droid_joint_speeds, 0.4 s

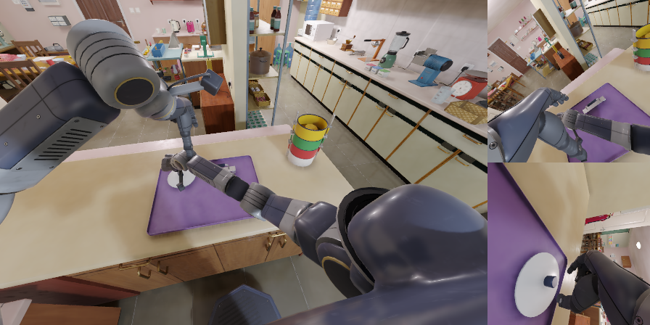R joints -9 52 -32 42 21 -40 -44, 712 26 81, 52 -25 -82, 44 90 1, 29, tips 15 16 124, 15 77 125, 6 44 74, -10 40 66, -22 39 60. L joints 9 101 -62 93 67 -97 61, 465 -62 417, 3 -7 -100, -95 32 -5, 96, tips 15 12 123, 21 -106 124, 4 -106 125, -13 -107 122, -28 -104 102. Torso joints 816. Base. Camera 107 -35 681, 61 -30 -73, -44 -90 0

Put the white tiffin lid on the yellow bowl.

[0.01, -0.01, 0.00, 0.01, 0.01, 0.00, -0.01, 0.70, 0.000, 0.000, 0.000, 0.000, 0.000, 0.000, 0.000, 0.000, 0.000, 0.000, 0.000, 0.000, 0.000, 0.000, 0.000, 0.00, 0.00, 0.00, 0.00, 0.00, 0.00, 0.00, 0.00, 0.000, 0.000, 0.000, 0.000, 0.000, 0.000, 0.000, 0.000, 0.000, 0.000, 0.000, 0.000, 0.000, 0.000, 0.000, 0.000, 0.000, 0.000, 0.000]
